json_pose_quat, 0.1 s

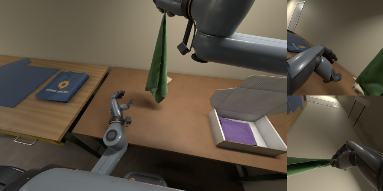R 580 6 555, 93 1 -36, 17 86 47, 0, tips 15 41 124, 24 52 125, 6 50 126, -13 47 121. L 468 155 200, 89 -35 -31, -44 -84 -32, 45, tips 17 -16 124, 26 -77 125, 6 -77 124, -15 -78 121. Base. Head 9 49. Camera 127 12 625, 65 10 -75, 15 -99 0
{"right": {"position": [0.580, 0.006, 0.555], "rotation": [0.544, 0.212, 0.798, 0.152], "gripper": 0.000, "thumb": [0.015, 0.041, 0.124], "index": [0.024, 0.052, 0.125], "middle": [0.006, 0.050, 0.126], "ring": [-0.013, 0.047, 0.121]}, "left": {"position": [0.468, 0.155, 0.200], "rotation": [0.008, 0.757, -0.285, 0.588], "gripper": 0.045, "thumb": [0.017, -0.016, 0.124], "index": [0.026, -0.077, 0.125], "middle": [0.006, -0.077, 0.124], "ring": [-0.015, -0.078, 0.121]}, "base": [0.000, 0.000, 0.000], "head": [0.151, 0.852]}

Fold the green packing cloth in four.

{"right": {"thumb": [0.020, 0.063, 0.116], "index": [0.023, 0.039, 0.120], "middle": [0.006, 0.042, 0.121], "ring": [-0.012, 0.047, 0.121]}, "left": {"thumb": [0.016, -0.015, 0.124], "ring": [-0.016, -0.078, 0.121]}}
